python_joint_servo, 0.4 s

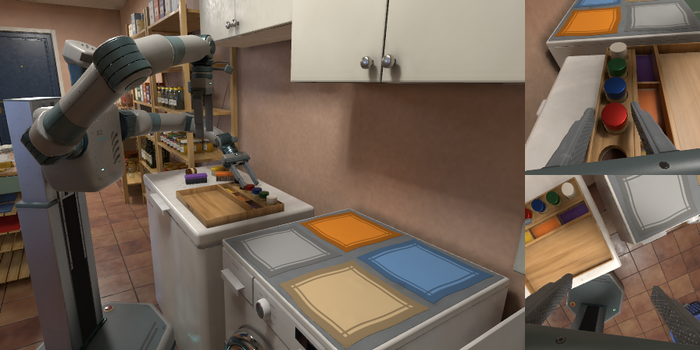R joints 123 28 -91 101 -58 98 -104, 513 -94 347, 0 0 -100, 0 -100 0, 128. L joints 80 68 -93 119 -107 31 10, 626 245 64, 53 -55 -65, -73 -69 0, 59. Torso joints 662. Base. Camera 771 -1190 505, -6 96 -27, 100 6 0
right.servo_j([2.150, 0.482, -1.584, 1.768, -1.016, 1.715, -1.818])
right.gripper.move(0.128)
left.servo_j([1.390, 1.194, -1.621, 2.077, -1.872, 0.548, 0.166])
left.gripper.move(0.059)
torso.move(0.662)
base.move(0.000, 0.000, 0.000)

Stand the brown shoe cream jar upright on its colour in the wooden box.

left.servo_j([1.490, 1.243, -1.554, 2.123, -1.716, 0.666, 0.113])
left.gripper.move(0.068)
